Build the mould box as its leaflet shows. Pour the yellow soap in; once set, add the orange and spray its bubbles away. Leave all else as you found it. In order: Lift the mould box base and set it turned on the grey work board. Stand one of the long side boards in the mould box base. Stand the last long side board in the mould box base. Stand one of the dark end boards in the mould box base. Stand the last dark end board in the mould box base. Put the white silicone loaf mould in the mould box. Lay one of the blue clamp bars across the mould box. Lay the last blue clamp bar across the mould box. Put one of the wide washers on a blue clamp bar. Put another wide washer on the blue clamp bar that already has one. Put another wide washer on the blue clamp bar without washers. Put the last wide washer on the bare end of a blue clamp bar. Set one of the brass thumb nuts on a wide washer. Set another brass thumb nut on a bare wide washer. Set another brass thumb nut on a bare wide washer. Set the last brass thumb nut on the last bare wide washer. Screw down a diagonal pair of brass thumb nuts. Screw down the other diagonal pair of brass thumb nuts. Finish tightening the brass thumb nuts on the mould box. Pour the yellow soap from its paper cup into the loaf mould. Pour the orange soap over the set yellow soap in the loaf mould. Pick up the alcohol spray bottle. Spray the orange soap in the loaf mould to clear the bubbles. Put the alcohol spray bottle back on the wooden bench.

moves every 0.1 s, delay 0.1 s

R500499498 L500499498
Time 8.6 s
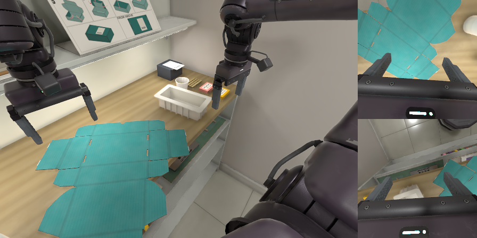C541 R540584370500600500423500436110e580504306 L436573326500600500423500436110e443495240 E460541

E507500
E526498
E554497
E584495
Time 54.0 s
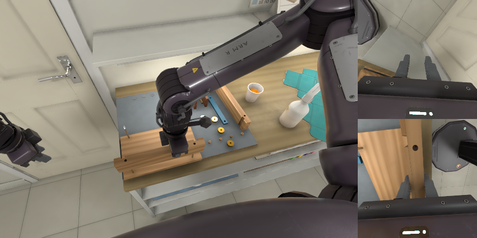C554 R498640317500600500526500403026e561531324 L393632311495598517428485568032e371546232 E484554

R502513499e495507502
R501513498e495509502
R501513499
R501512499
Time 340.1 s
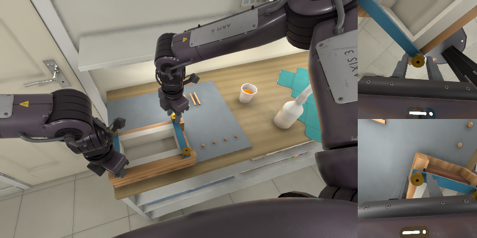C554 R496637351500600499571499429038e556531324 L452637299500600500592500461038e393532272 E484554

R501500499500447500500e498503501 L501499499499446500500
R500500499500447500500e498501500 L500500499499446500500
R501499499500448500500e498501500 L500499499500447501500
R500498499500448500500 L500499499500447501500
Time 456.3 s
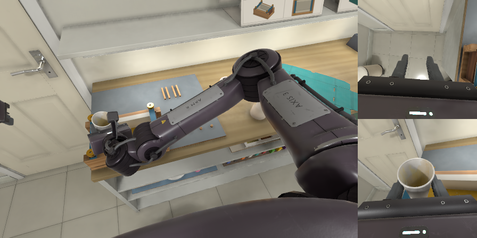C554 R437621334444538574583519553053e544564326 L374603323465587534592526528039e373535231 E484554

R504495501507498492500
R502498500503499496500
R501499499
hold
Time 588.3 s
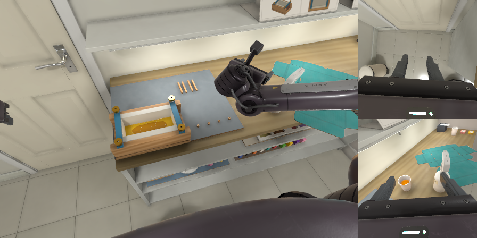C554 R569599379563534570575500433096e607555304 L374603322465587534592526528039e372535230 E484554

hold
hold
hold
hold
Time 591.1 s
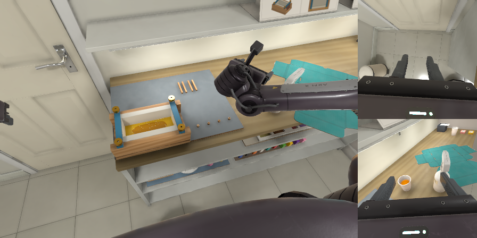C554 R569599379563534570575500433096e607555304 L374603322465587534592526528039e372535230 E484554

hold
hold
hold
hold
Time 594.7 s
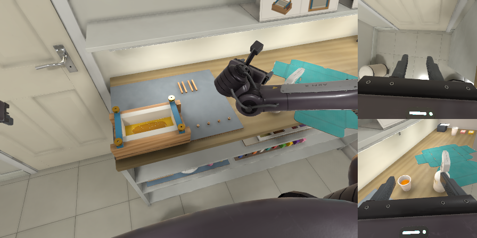C554 R569599379563534570575500433096e607555304 L374603322465587534592526528039e372535230 E484554

hold
hold
hold
hold
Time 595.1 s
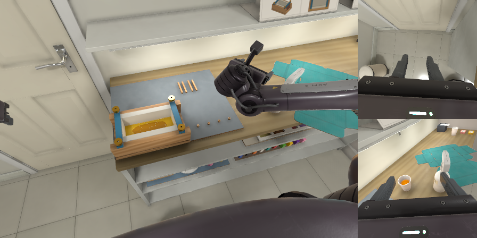C554 R569599379563534570575500433096e607555304 L374603322465587534592526528039e372535230 E484554

hold
hold
hold
hold
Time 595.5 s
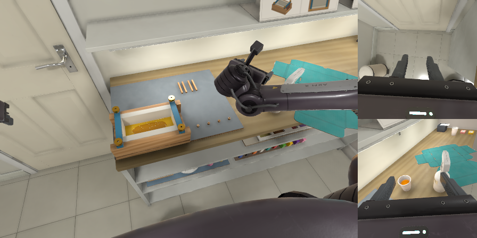C554 R569599379563534570575500433096e607555304 L374603322465587534592526528039e372535230 E484554

hold
hold
hold
hold
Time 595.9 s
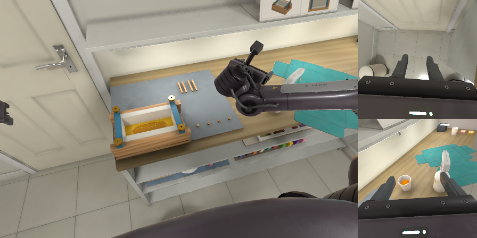C554 R569599379563534570575500433096e607555304 L374603322465587534592526528039e372535230 E484554

hold
hold
hold
hold
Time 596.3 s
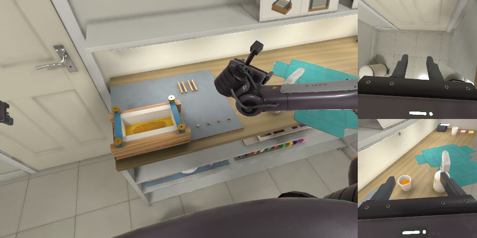C554 R569599379563534570575500433096e607555304 L374603322465587534592526528039e372535230 E484554

hold
hold
hold
hold
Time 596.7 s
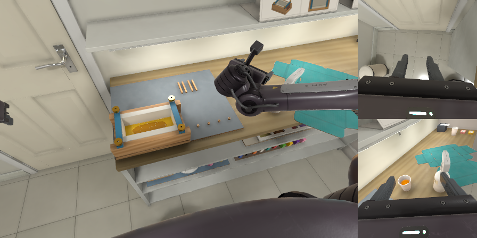C554 R569599379563534570575500433096e607555304 L374603322465587534592526528039e372535230 E484554

hold
hold
hold
hold
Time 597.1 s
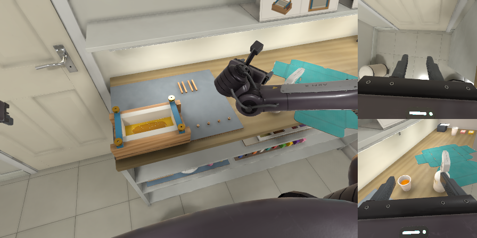C554 R569599379563534570575500433096e607555304 L374603322465587534592526528039e372535230 E484554

hold
hold
hold
hold
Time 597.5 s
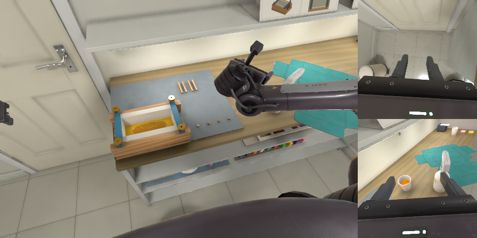C554 R569599379563534570575500433096e607555304 L374603322465587534592526528039e372535230 E484554

hold
hold
hold
hold
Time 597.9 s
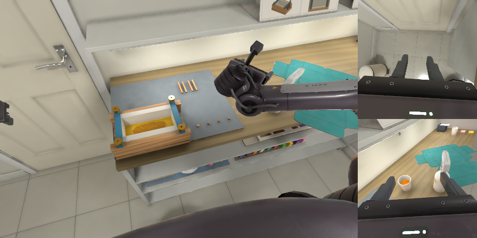C554 R569599379563534570575500433096e607555304 L374603322465587534592526528039e372535230 E484554

hold
hold
hold
hold
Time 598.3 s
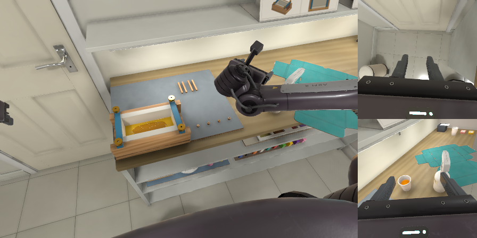C554 R569599379563534570575500433096e607555304 L374603322465587534592526528039e372535230 E484554

hold
hold
hold
hold
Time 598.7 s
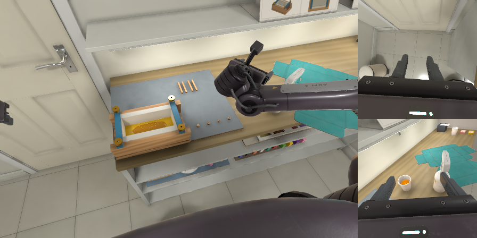C554 R569599379563534570575500433096e607555304 L374603322465587534592526528039e372535230 E484554

hold
hold
hold
hold
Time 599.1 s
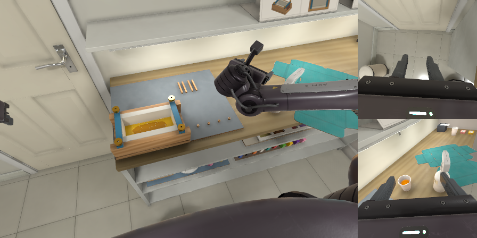C554 R569599379563534570575500433096e607555304 L374603322465587534592526528039e372535230 E484554

hold
hold
hold
hold
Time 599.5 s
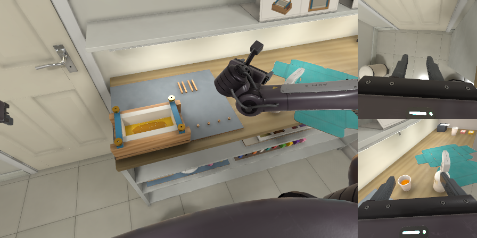C554 R569599379563534570575500433096e607555304 L374603322465587534592526528039e372535230 E484554

hold
hold
hold
hold
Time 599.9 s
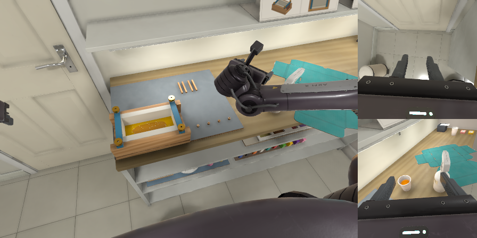C554 R569599379563534570575500433096e607555304 L374603322465587534592526528039e372535230 E484554

hold
hold
hold
hold
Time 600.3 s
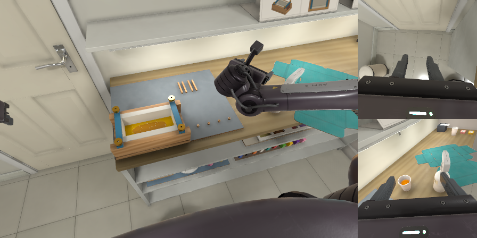C554 R569599379563534570575500433096e607555304 L374603322465587534592526528039e372535230 E484554

hold
hold
hold
hold
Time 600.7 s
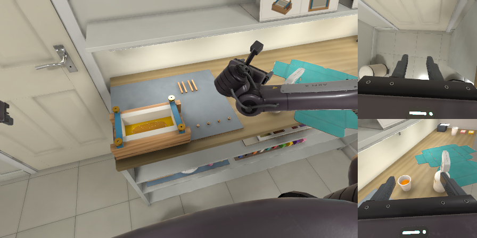C554 R569599379563534570575500433096e607555304 L374603322465587534592526528039e372535230 E484554

hold
hold
hold
hold
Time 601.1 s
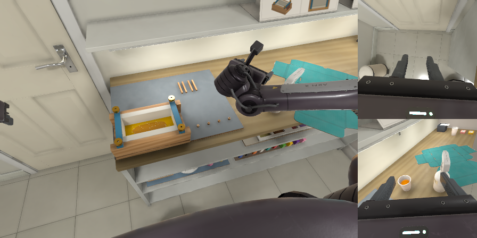C554 R569599379563534570575500433096e607555304 L374603322465587534592526528039e372535230 E484554

hold
hold
hold
hold
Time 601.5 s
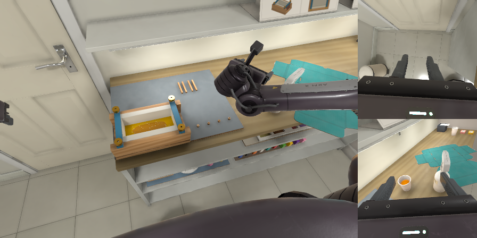C554 R569599379563534570575500433096e607555304 L374603322465587534592526528039e372535230 E484554

hold
hold
hold
hold
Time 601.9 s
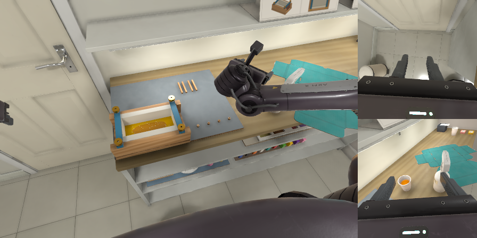C554 R569599379563534570575500433096e607555304 L374603322465587534592526528039e372535230 E484554

hold
hold
hold
hold
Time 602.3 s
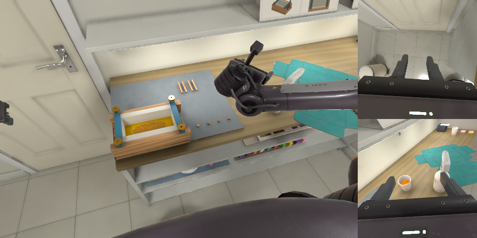C554 R569599379563534570575500433096e607555304 L374603322465587534592526528039e372535230 E484554

hold
hold
hold
hold
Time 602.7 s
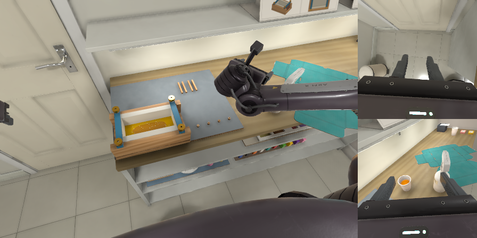C554 R569599379563534570575500433096e607555304 L374603322465587534592526528039e372535230 E484554

hold
hold
hold
hold
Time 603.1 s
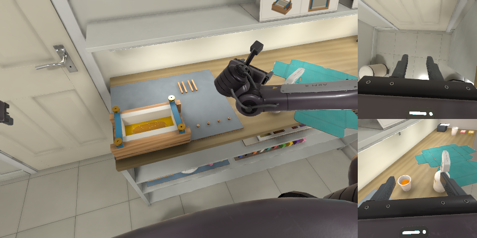C554 R569599379563534570575500433096e607555304 L374603322465587534592526528039e372535230 E484554

hold
hold
hold
hold
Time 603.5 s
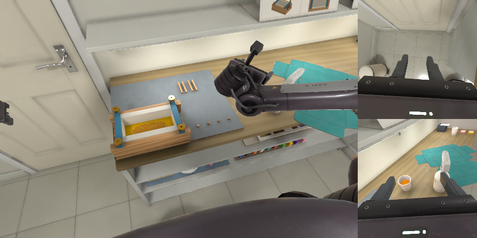C554 R569599379563534570575500433096e607555304 L374603322465587534592526528039e372535230 E484554

hold
hold
hold
hold
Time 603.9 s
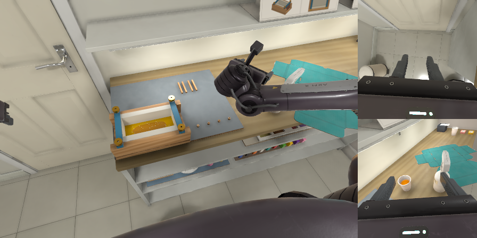C554 R569599379563534570575500433096e607555304 L374603322465587534592526528039e372535230 E484554

hold
hold
hold
hold
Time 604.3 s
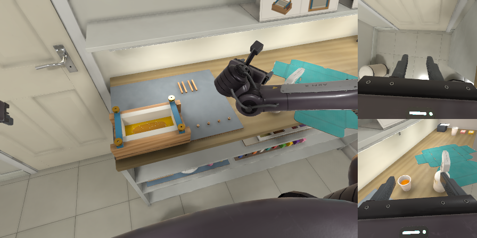C554 R569599379563534570575500433096e607555304 L374603322465587534592526528039e372535230 E484554

hold
hold
hold
hold
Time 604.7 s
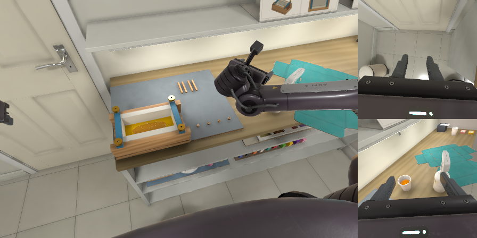C554 R569599379563534570575500433096e607555304 L374603322465587534592526528039e372535230 E484554

hold
hold
hold
hold
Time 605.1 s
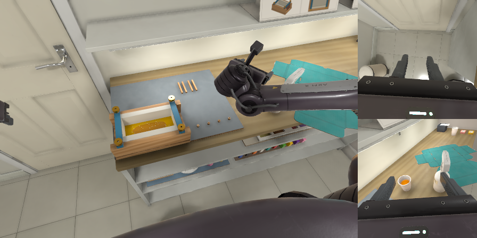C554 R569599379563534570575500433096e607555304 L374603322465587534592526528039e372535230 E484554

hold
hold
hold
hold
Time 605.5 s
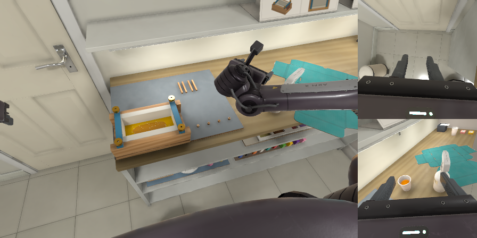C554 R569599379563534570575500433096e607555304 L374603322465587534592526528039e372535230 E484554

hold
hold
hold
hold
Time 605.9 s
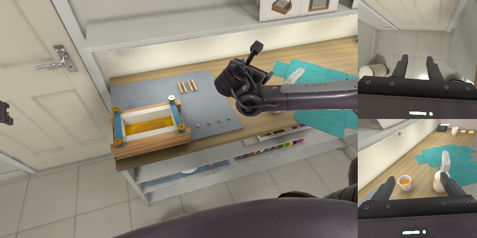C554 R569599379563534570575500433096e607555304 L374603322465587534592526528039e372535230 E484554

hold
hold
hold
hold
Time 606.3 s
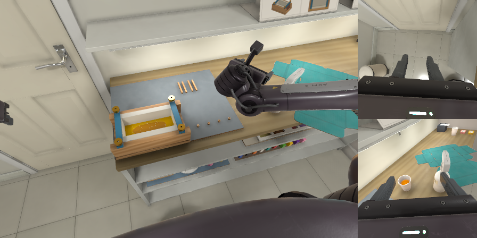C554 R569599379563534570575500433096e607555304 L374603322465587534592526528039e372535230 E484554

hold
hold
hold
hold
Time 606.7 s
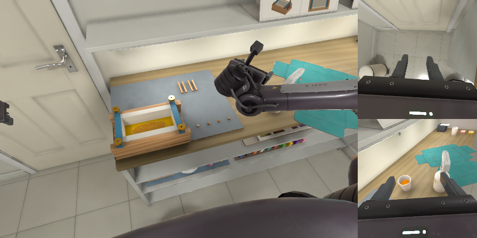C554 R569599379563534570575500433096e607555304 L374603322465587534592526528039e372535230 E484554

hold
hold
hold
hold
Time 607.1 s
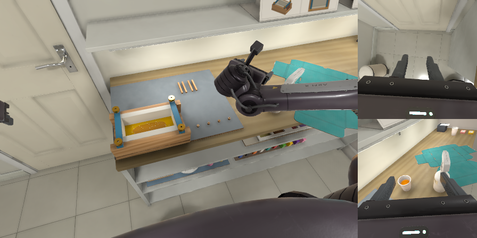C554 R569599379563534570575500433096e607555304 L374603322465587534592526528039e372535230 E484554

hold
hold
hold
hold
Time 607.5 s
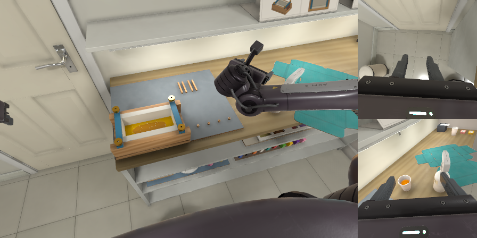C554 R569599379563534570575500433096e607555304 L374603322465587534592526528039e372535230 E484554

hold
hold
hold
hold
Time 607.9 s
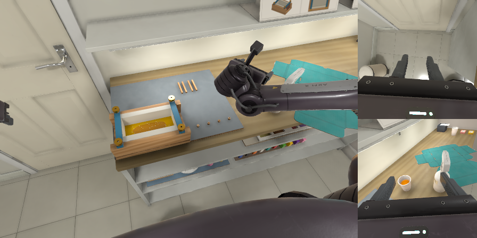C554 R569599379563534570575500433096e607555304 L374603322465587534592526528039e372535230 E484554

hold
hold
hold
hold
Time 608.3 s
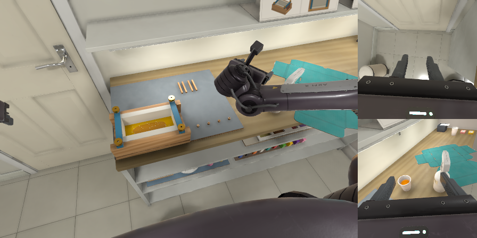C554 R569599379563534570575500433096e607555304 L374603322465587534592526528039e372535230 E484554

hold
hold
hold
hold
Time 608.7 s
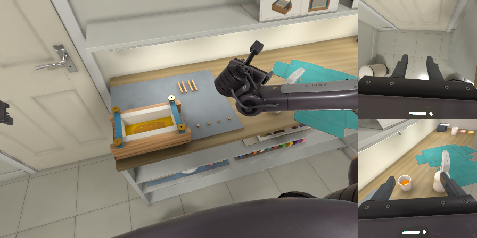C554 R569599379563534570575500433096e607555304 L374603322465587534592526528039e372535230 E484554

hold
hold
hold
hold
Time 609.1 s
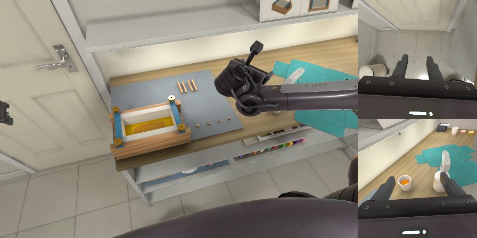C554 R569599379563534570575500433096e607555304 L374603322465587534592526528039e372535230 E484554

hold
hold
hold
hold
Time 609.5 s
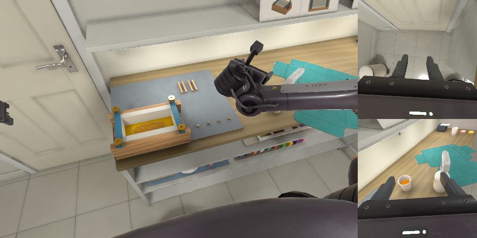C554 R569599379563534570575500433096e607555304 L374603322465587534592526528039e372535230 E484554

hold
hold
hold
hold
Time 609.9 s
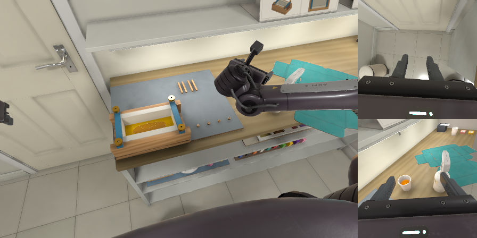C554 R569599379563534570575500433096e607555304 L374603322465587534592526528039e372535230 E484554

hold
hold
hold
hold
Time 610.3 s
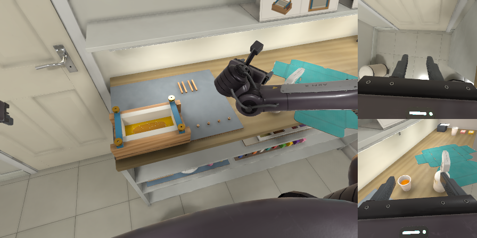C554 R569599379563534570575500433096e607555304 L374603322465587534592526528039e372535230 E484554

hold
hold
hold
hold
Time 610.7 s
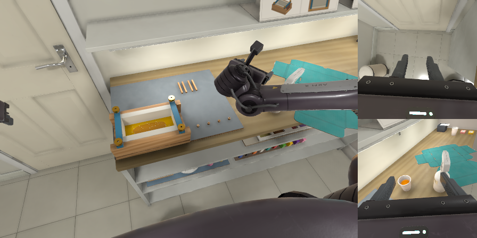C554 R569599379563534570575500433096e607555304 L374603322465587534592526528039e372535230 E484554

hold
hold
hold
hold
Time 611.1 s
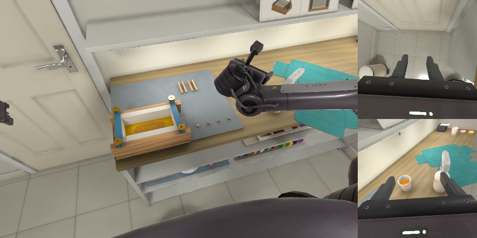C554 R569599379563534570575500433096e607555304 L374603322465587534592526528039e372535230 E484554

hold
hold
hold
hold
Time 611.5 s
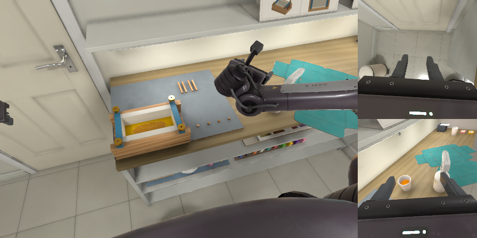C554 R569599379563534570575500433096e607555304 L374603322465587534592526528039e372535230 E484554

hold
hold
hold
hold
